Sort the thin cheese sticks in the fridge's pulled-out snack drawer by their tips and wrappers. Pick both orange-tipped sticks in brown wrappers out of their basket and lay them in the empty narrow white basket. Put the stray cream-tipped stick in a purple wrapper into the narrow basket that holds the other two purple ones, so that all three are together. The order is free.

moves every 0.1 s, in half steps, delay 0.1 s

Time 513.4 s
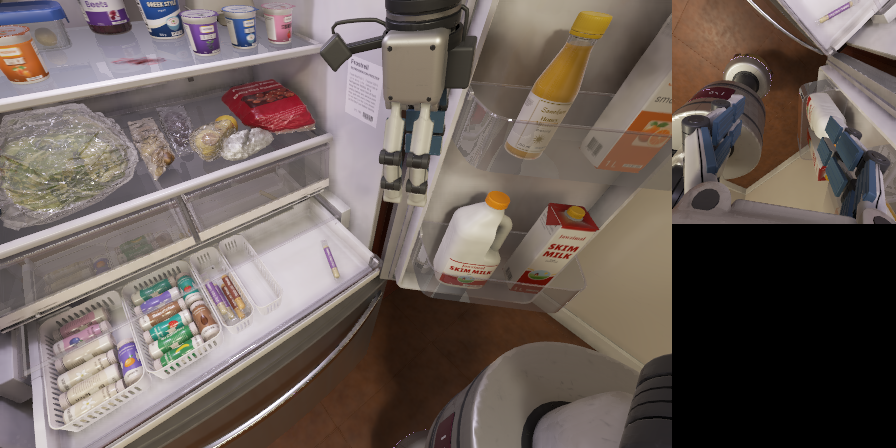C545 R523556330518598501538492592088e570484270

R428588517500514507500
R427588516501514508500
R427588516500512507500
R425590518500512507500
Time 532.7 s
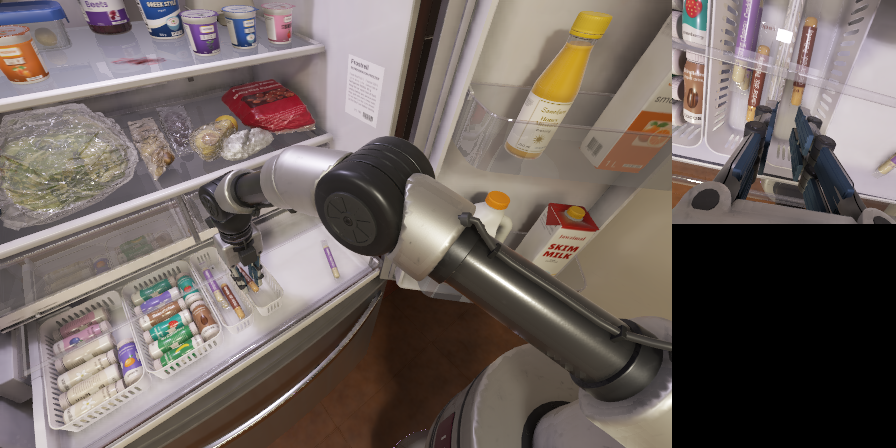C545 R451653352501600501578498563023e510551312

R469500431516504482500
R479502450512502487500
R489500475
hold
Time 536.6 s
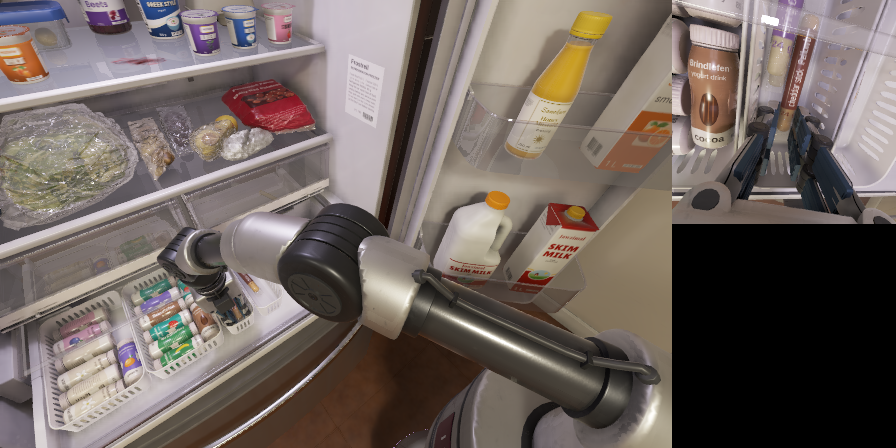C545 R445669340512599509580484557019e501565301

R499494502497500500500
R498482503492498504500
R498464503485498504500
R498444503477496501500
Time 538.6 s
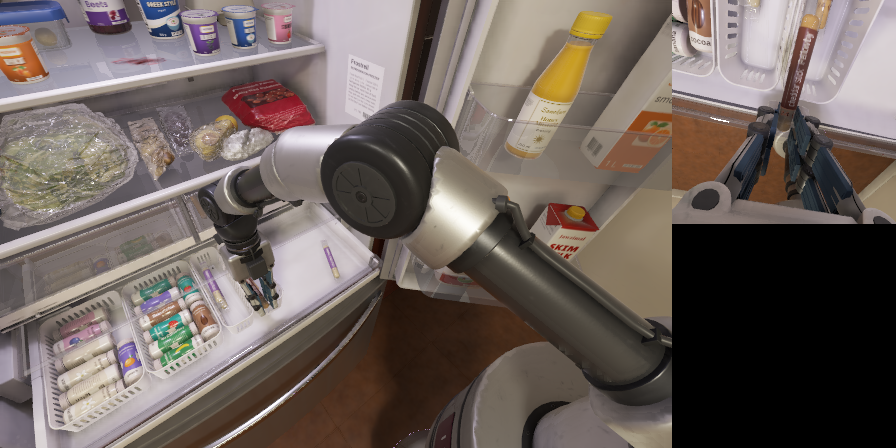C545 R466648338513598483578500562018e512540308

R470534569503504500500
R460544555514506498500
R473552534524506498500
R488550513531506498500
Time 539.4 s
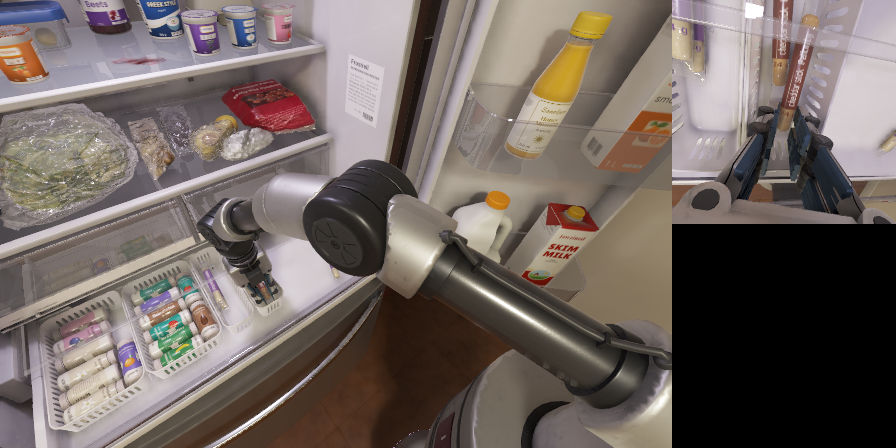C545 R461665352516598506582483555018e507557310

R503522500510498497500
R501514498
R500506500503500500500
hold
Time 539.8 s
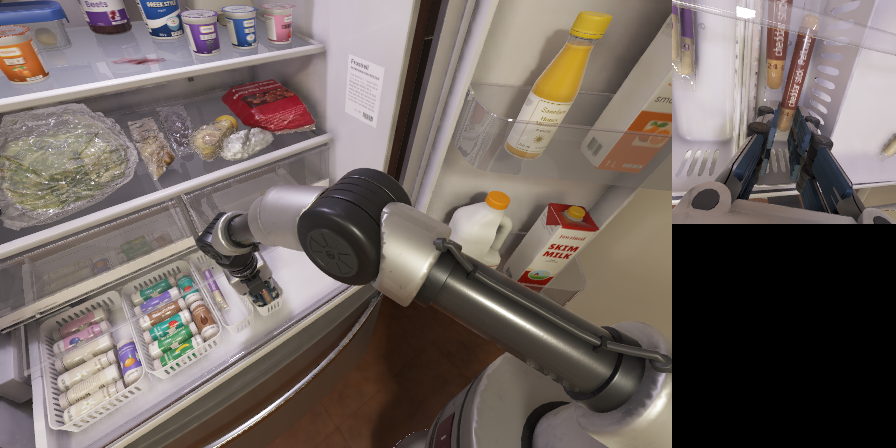C545 R461669351518598512581479555018e506558308

hold
hold
R500500500500500500510
R500500500500500500505
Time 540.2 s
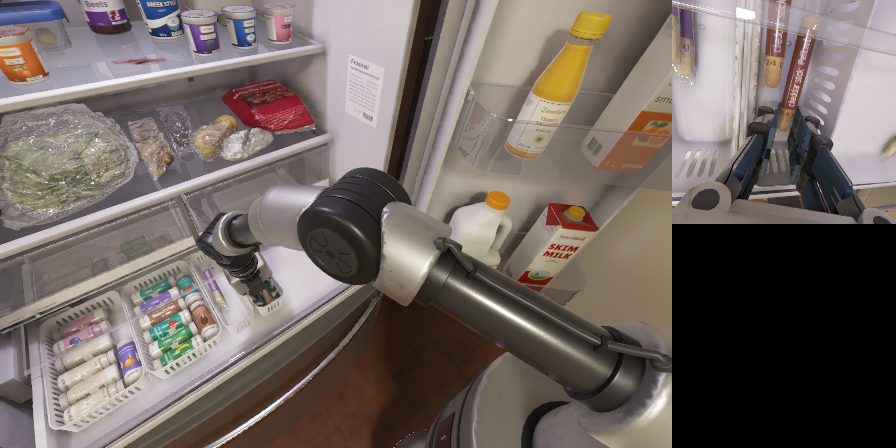C545 R461669352517598512581479555018e506558308

hold
hold
hold
hold
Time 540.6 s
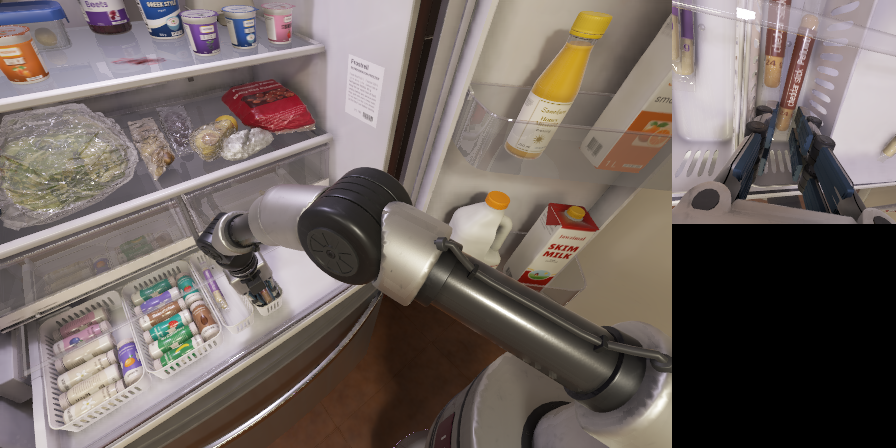C545 R461669352517598512581479555023e506558308

R500492500
R500474497499500502500
R499448494494498508500
R501424491488496516500
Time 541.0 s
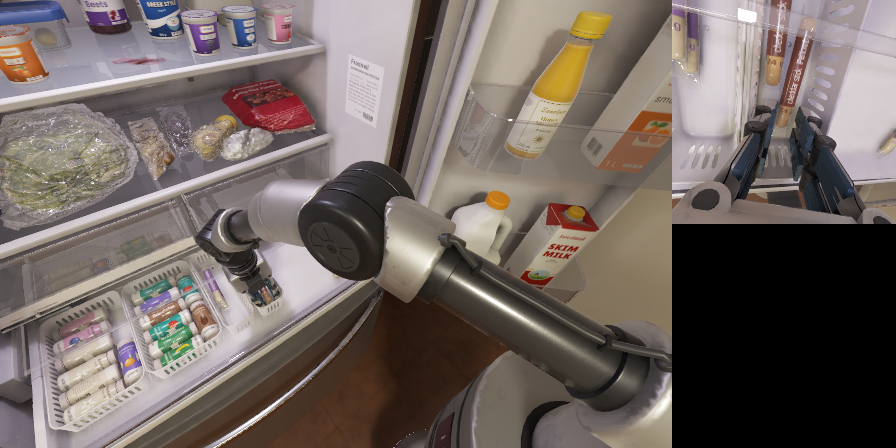C545 R461666351516598511581480555024e506556308

R522426504486498519510
R556448525489506515500
R582476544493514510500
R592490554495520506500
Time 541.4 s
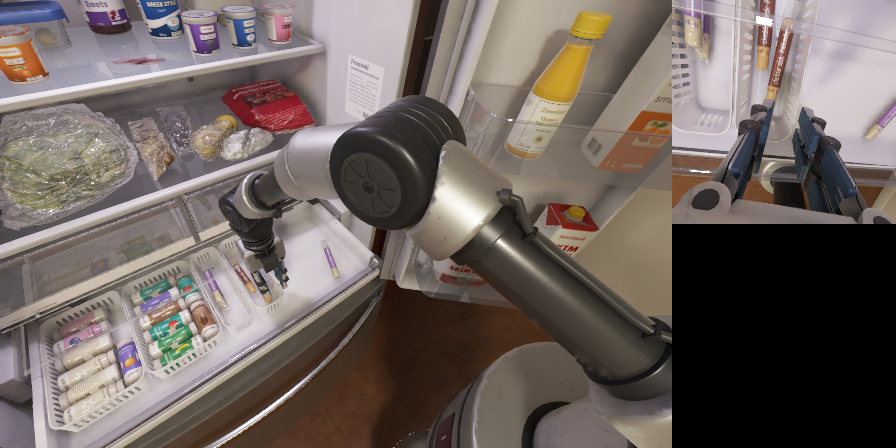C545 R468653354505600504583494555034e514539310

R595496556498520503500
R598496556499520502500
R596496555499520502500
R595496554498520503500
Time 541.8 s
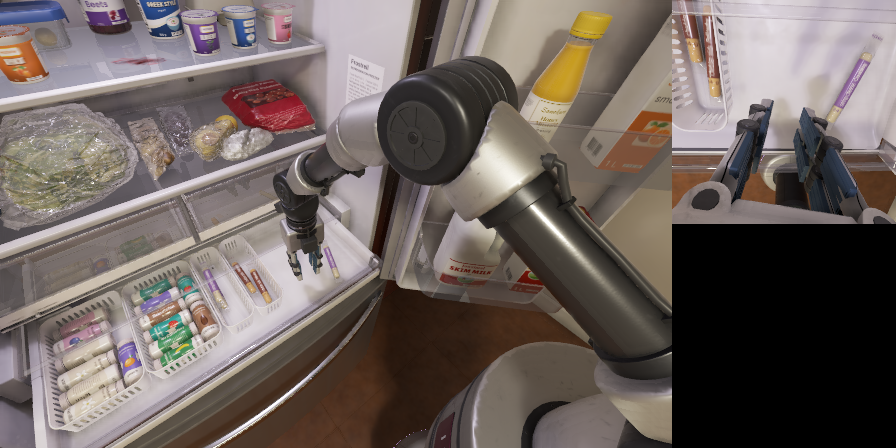C545 R488652365502600502590498543034e525533318

R582498550498518503500
R566498538499514502500
R541498525500510500500
R517498510
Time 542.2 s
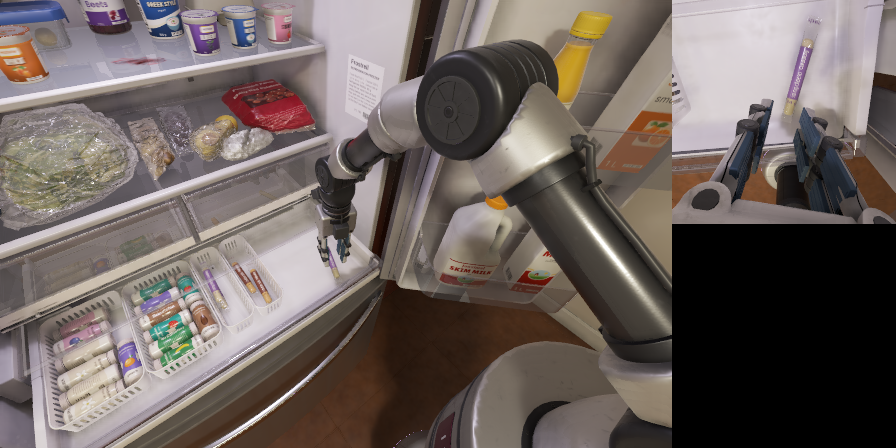C545 R503652375499600500595501532034e536530325

hold
hold
hold
hold
hold
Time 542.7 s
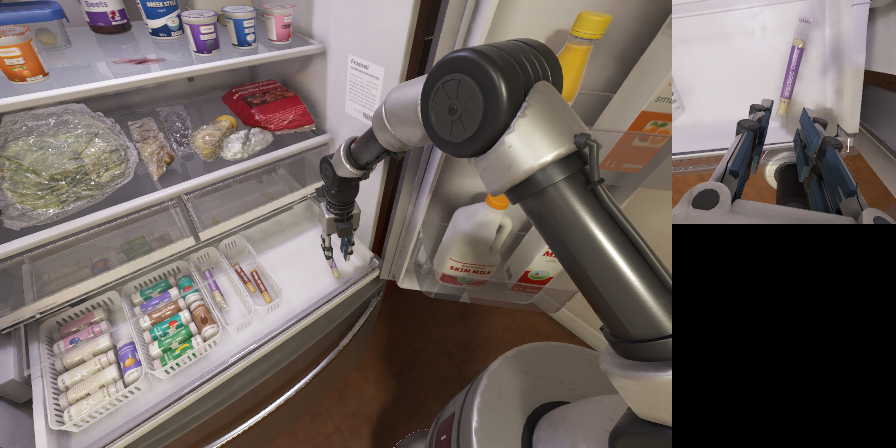C545 R505651375500600500595500531034e537530326

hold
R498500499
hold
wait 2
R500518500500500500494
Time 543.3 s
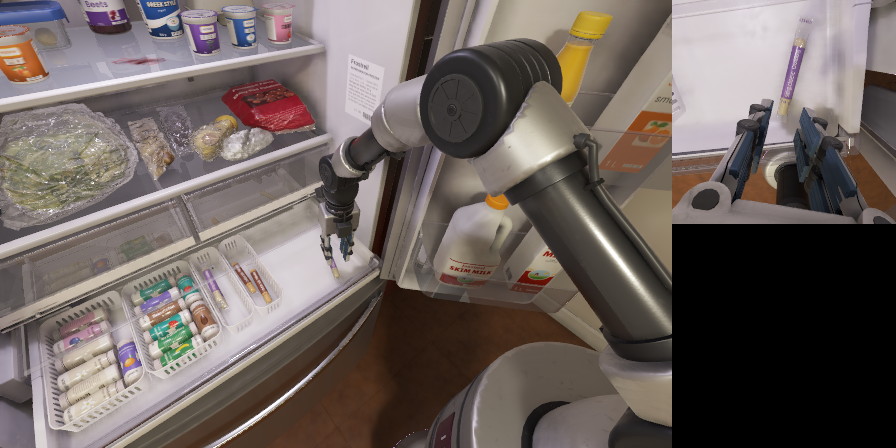C545 R504651375500600500595500531034e537530326

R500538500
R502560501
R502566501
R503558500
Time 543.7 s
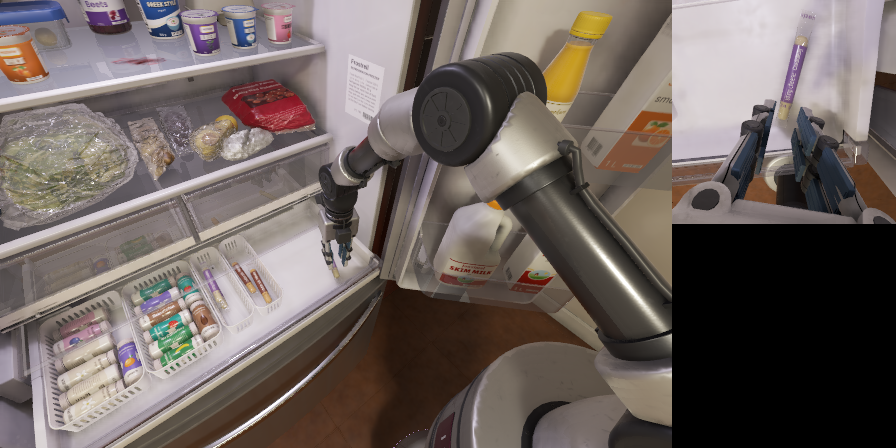C545 R504658375500600500595500531028e535535328

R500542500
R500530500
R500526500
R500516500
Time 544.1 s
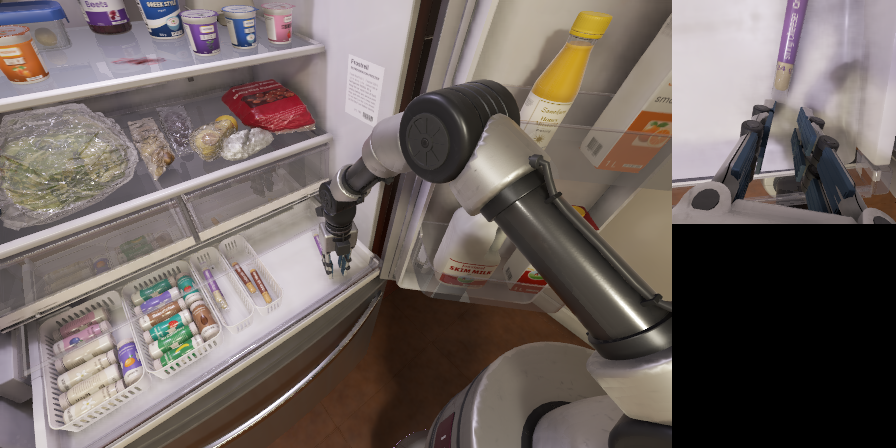C545 R505668375500600500595500531028e534542330

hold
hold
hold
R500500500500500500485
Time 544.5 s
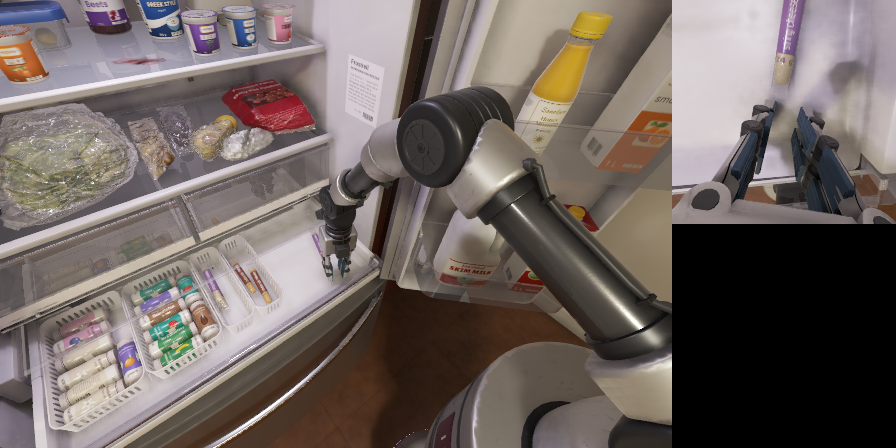C545 R505670375500600500595500531028e534543330

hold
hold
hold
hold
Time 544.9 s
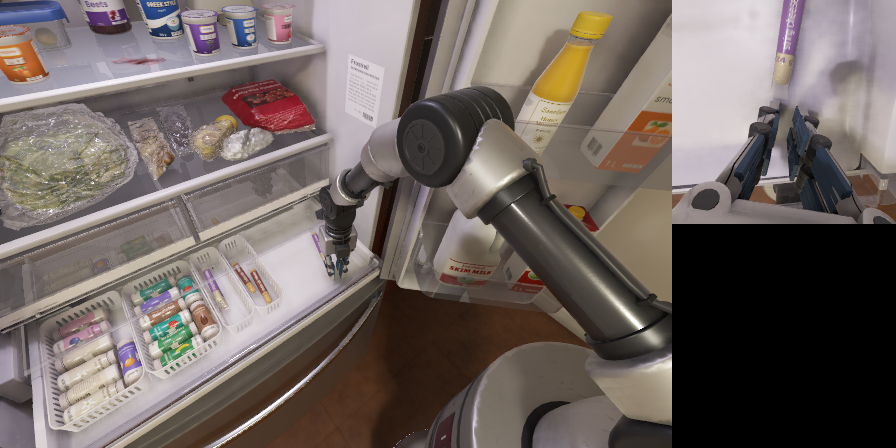C545 R505670375500600500595500531013e534543330

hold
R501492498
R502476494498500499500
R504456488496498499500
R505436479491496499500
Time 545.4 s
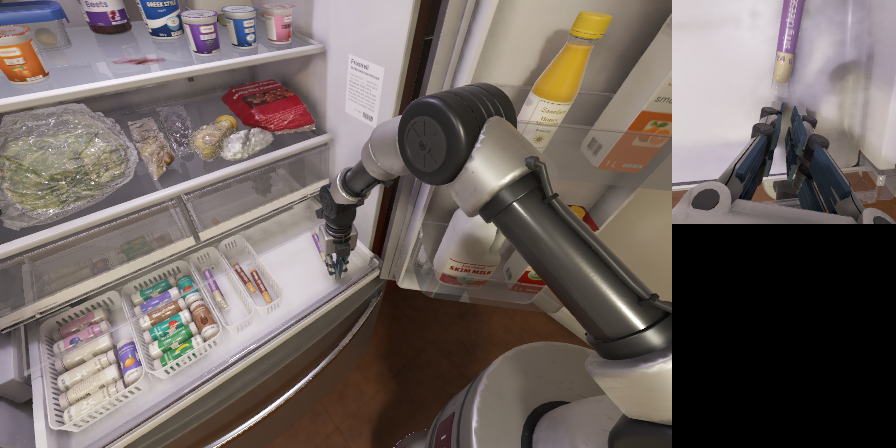C545 R505668375500600500595500531013e534541330

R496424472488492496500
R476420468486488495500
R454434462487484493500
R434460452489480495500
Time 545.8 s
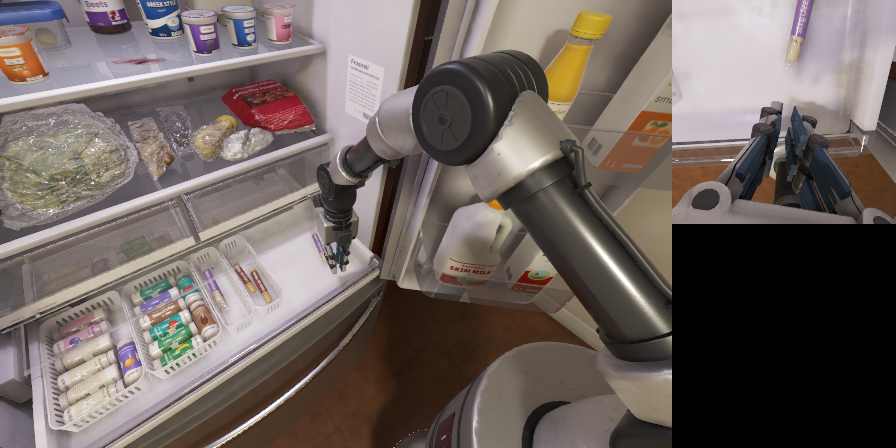C545 R504654369502600493593500536013e535532326

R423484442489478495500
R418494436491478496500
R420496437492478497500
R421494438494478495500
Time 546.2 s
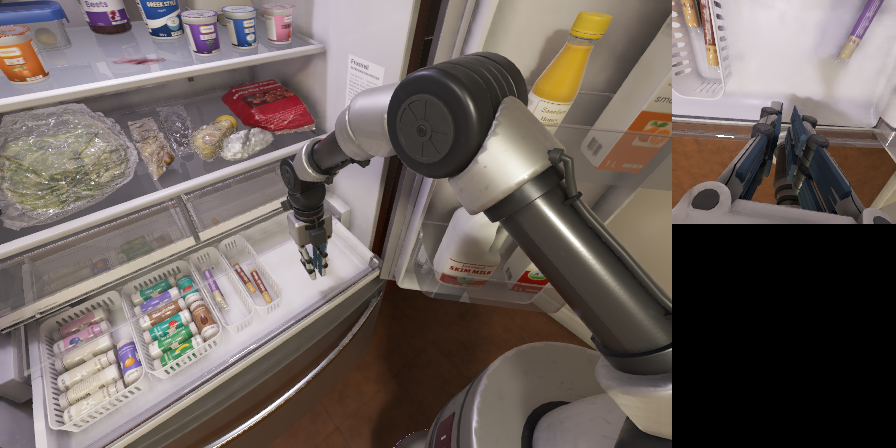C545 R489648358508599487587500549013e527532319

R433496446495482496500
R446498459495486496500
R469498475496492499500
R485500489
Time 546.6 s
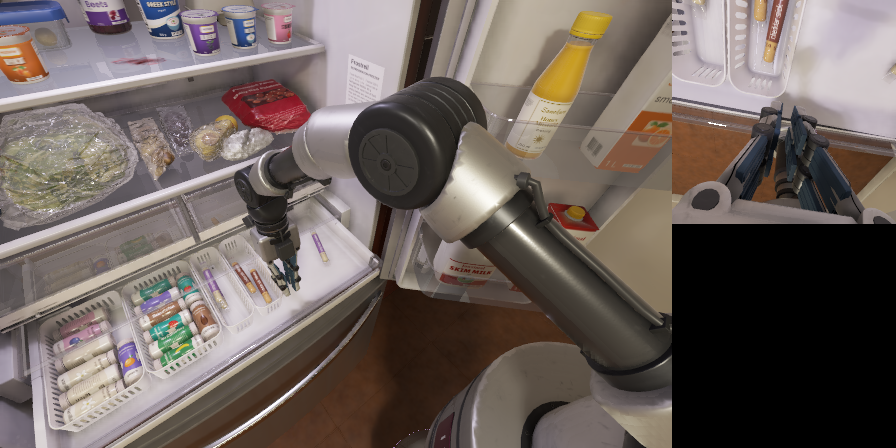C545 R475647347513598485580499560013e518537313

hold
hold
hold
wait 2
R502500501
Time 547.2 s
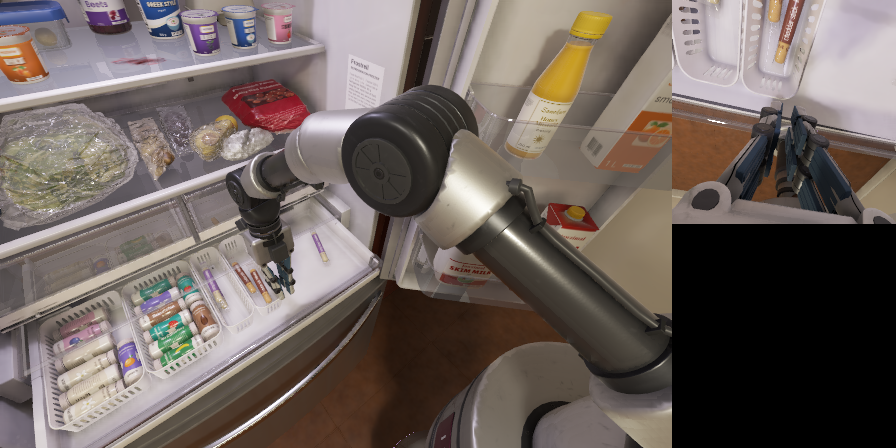C545 R473647346513598484579500561013e517538313

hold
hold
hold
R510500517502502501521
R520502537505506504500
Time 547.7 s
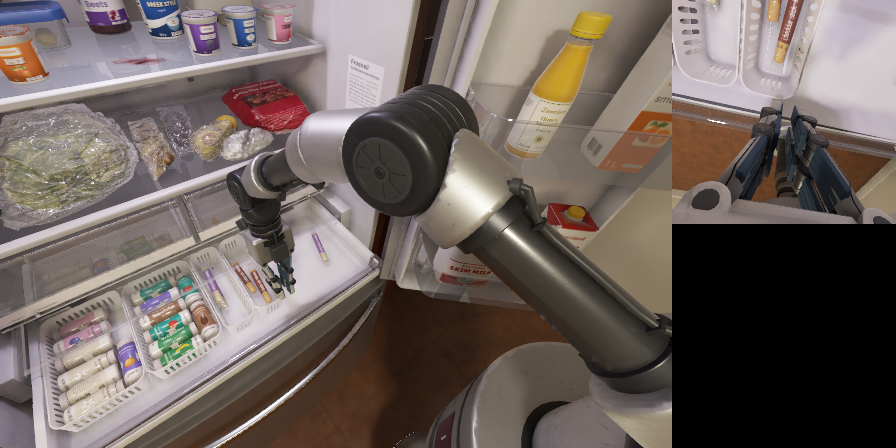C545 R473647346513598483579500561013e517538313

R533506561506512505500
R539508575508514506500
R545510584510516507500
R544510586513518507500
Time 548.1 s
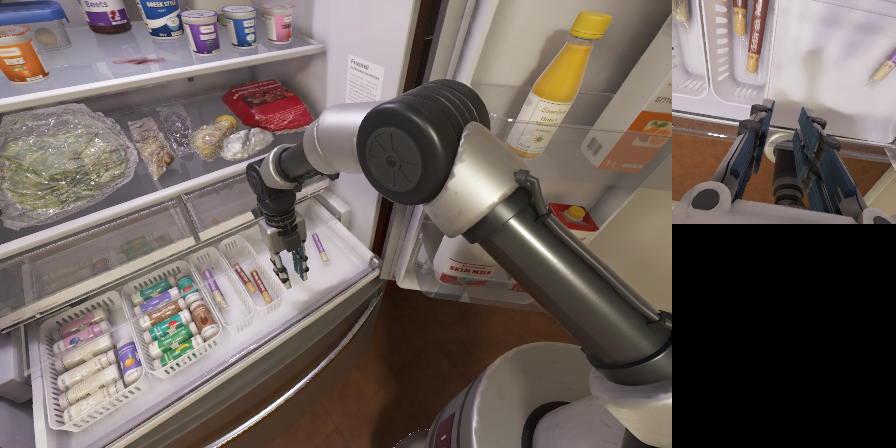C545 R479648357509599487583500556034e521538318

R545510584511518505500
R545510584511516505500
R545510584511516505500
R541508579511516505500
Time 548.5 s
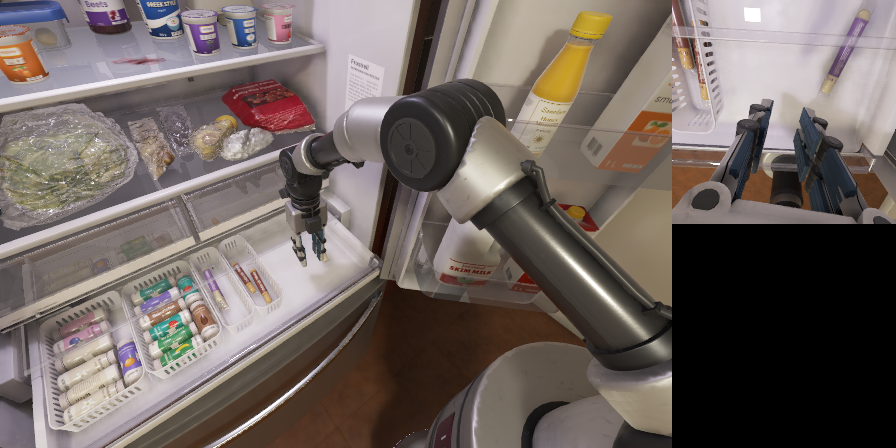C545 R488650375503600493589500545034e529540325

R533506563510512503500
R524506545507508500500
R511502523504504501500
hold
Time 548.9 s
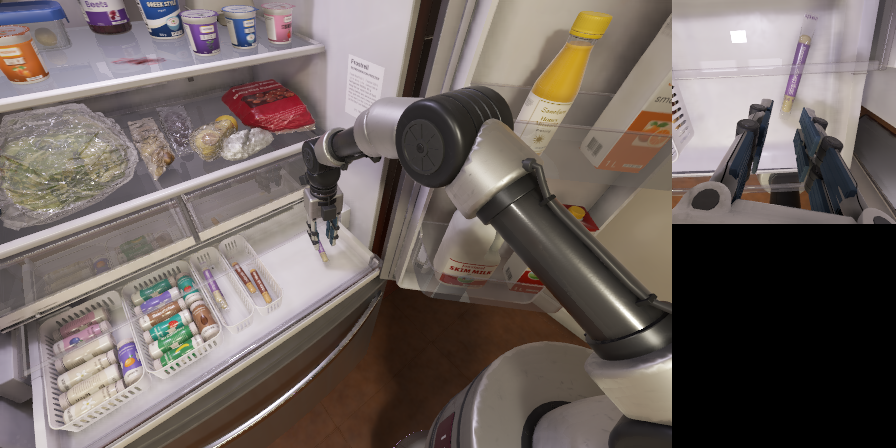C545 R495651388500600499593500537034e533543330

hold
R501500498
hold
R500500500
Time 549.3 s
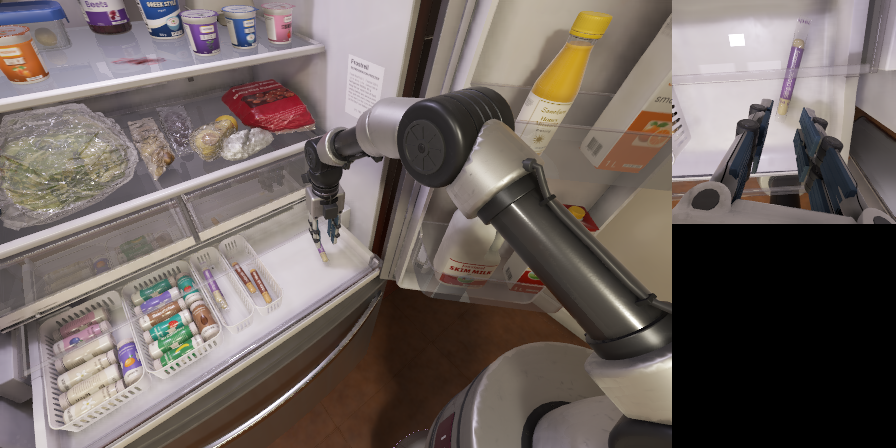C545 R496651389500600500593500536034e534543331

R500510500500500500494
R500528500
R500548500
R500564500
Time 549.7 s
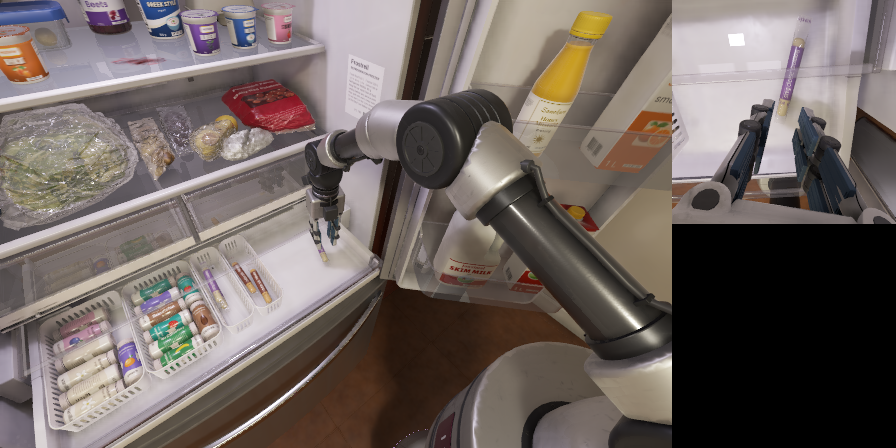C545 R496654389500600500593500536028e534545331

R500562500
R500552500
R500536500
R501528498
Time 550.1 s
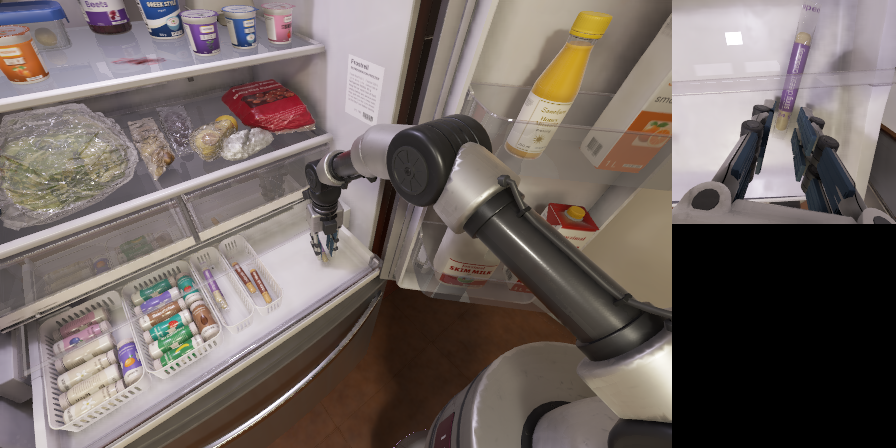C545 R496666389500600500593500536028e532554333

R500520500
R500510500
hold
hold
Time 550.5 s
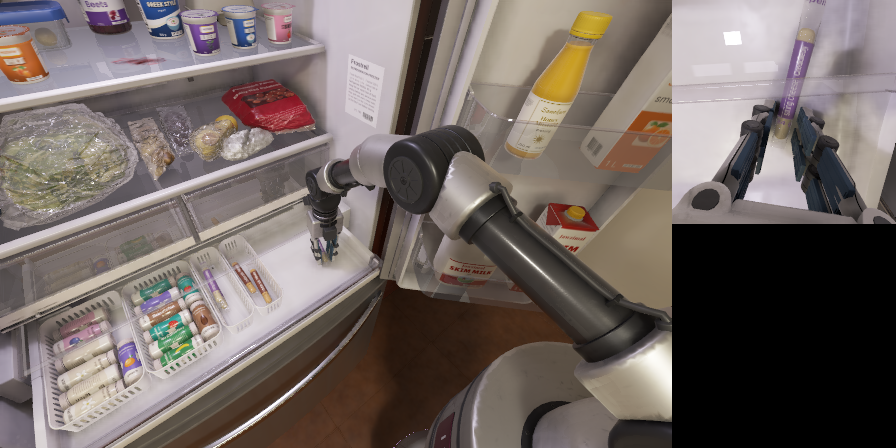C545 R496670389500600500593500536028e532557334

hold
R500500500500500500485
hold
hold
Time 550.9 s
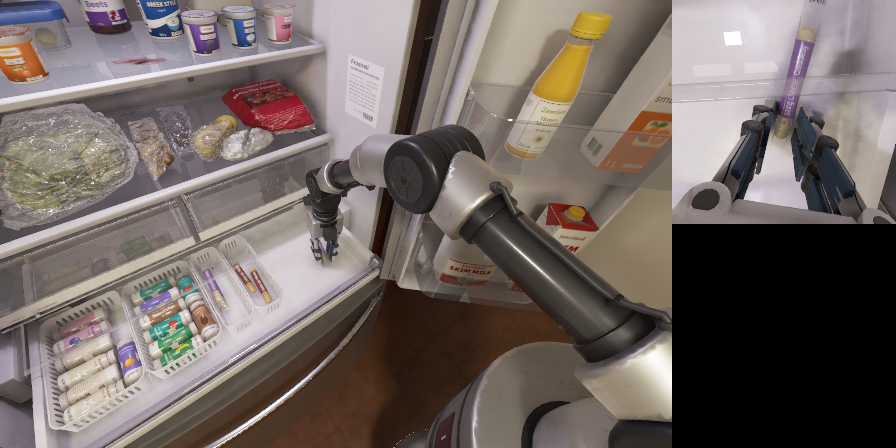C545 R496670389500600500593500536025e532557334

hold
hold
hold
R501498498
R506488492
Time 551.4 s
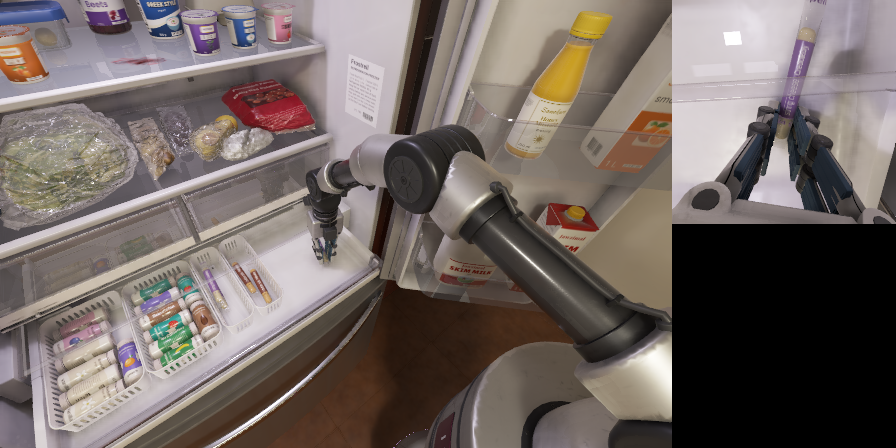C545 R496670389500600500593500536018e532557334

R516476482
R530470462498500499500
R543470444496500499500
R548464434492498497500
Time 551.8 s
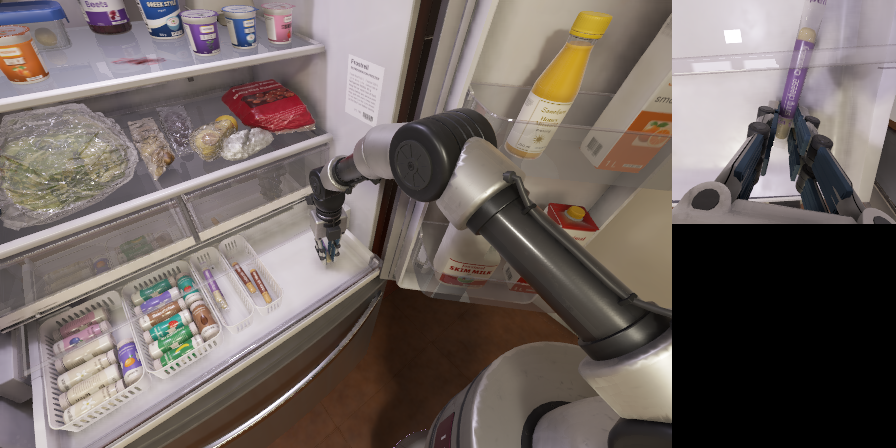C545 R499666385500600500593500536018e533549332

R543452430491496496500
R511432441489492495500
R474422454486488492500
R440440454486484492500
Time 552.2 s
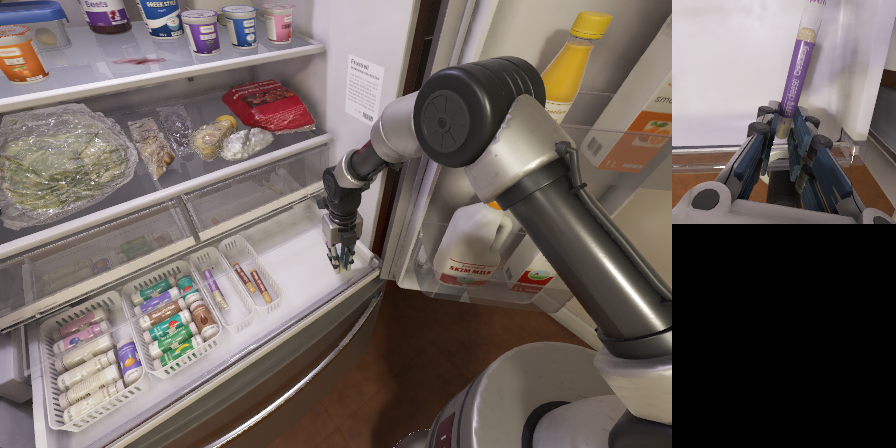C545 R507657372502600495592500539018e536533327

R423468447489482495500
R414486438491480496500
R414492435491482496500
R414496435492482497500
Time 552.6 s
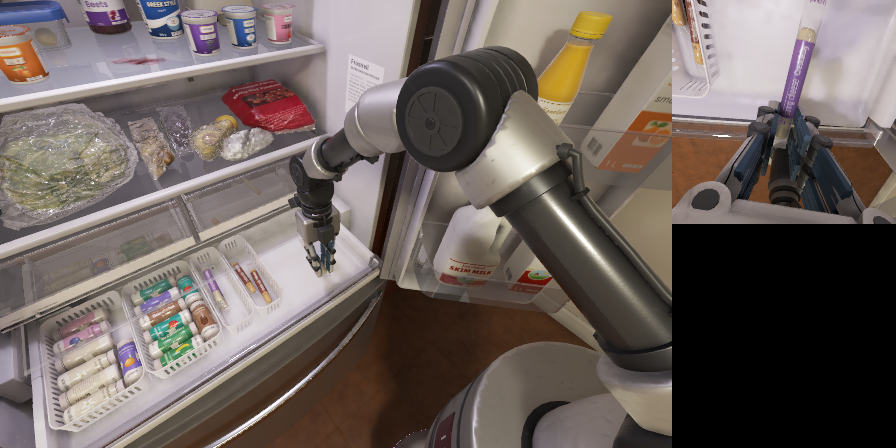C545 R493648361507599488587500550018e529531321

R417496437492482497500
R434496448495486496500
R453498463497490498500
R476500482
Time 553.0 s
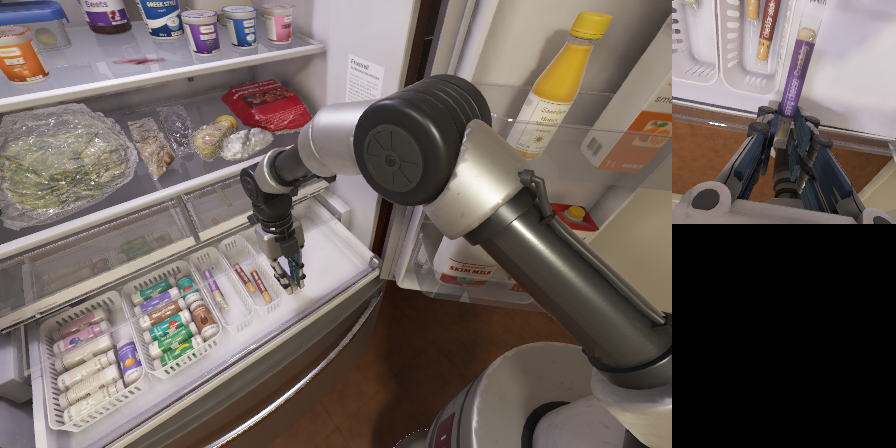C545 R476647348512598485580499560018e519536314

R492500494
R500498500499500502500
hold
R500500500
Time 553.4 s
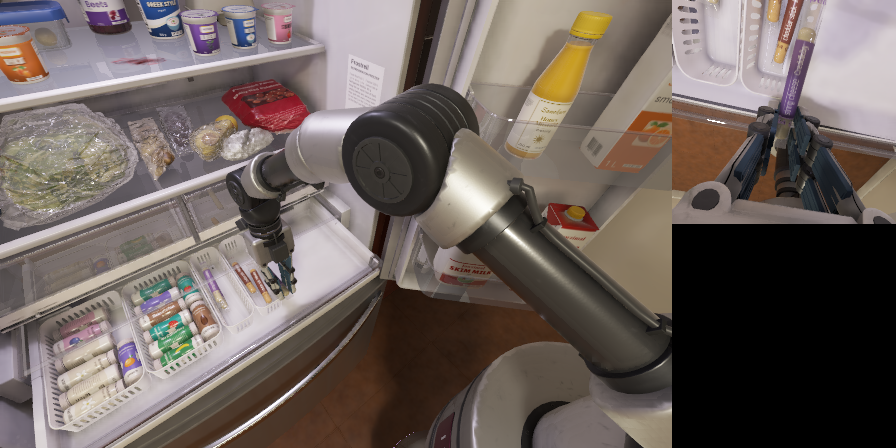C545 R473647346513598484579500562018e517537313

R489500492
R469500478
R445500460
R423502442
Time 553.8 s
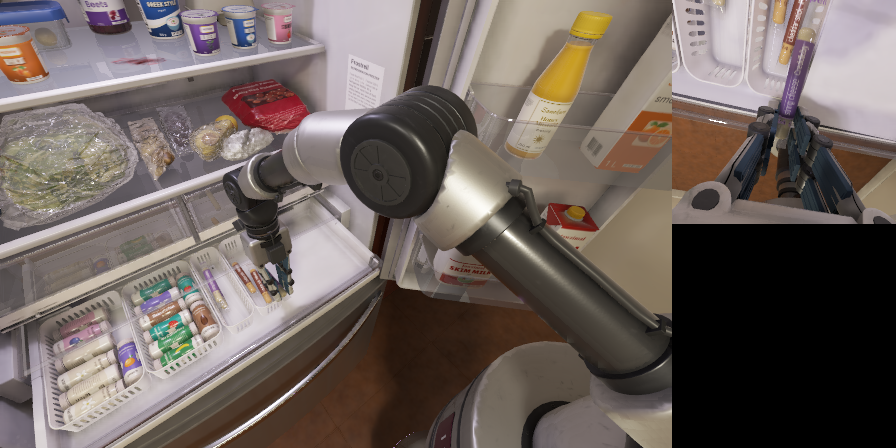C545 R471646344512598484579500562018e516538312

R415512443
R416528456
R427544492503502502500
R437550533512506504500
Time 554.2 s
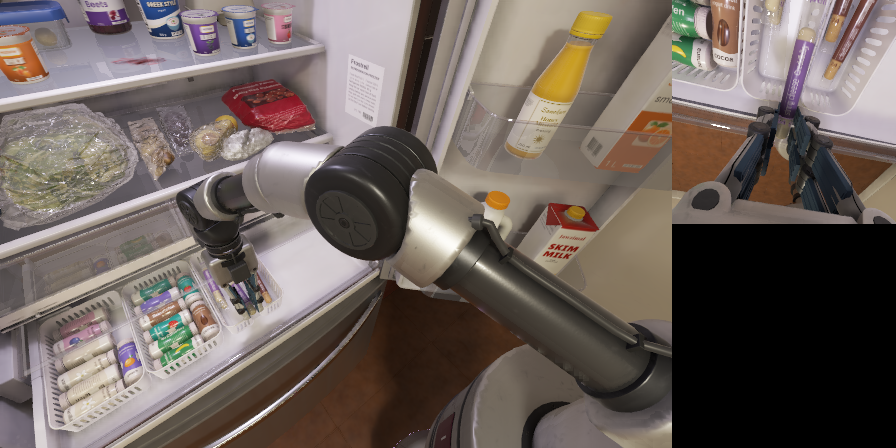C545 R455649334513598484579499562018e507547306

R455552549522510501500
R477556532530510497500
R492556511531506495500
R500546503526502494500
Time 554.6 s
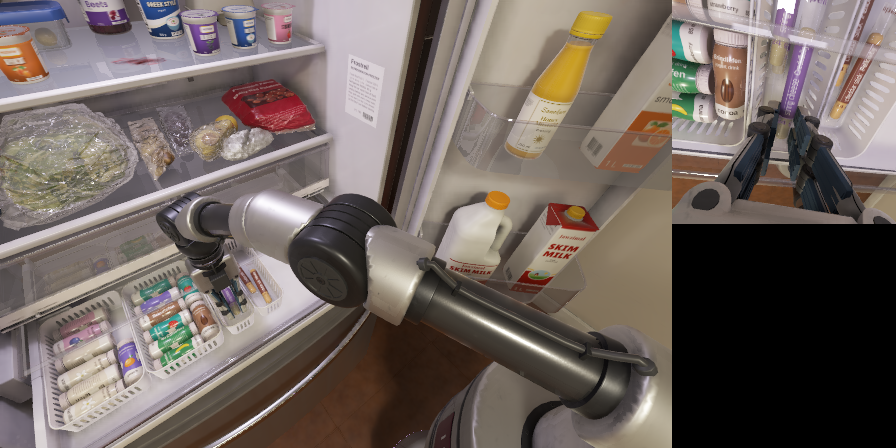C545 R445660340513599496582492557018e503566304

R503534502518500496500
R505528504512500497500
R503522502508500499500
hold
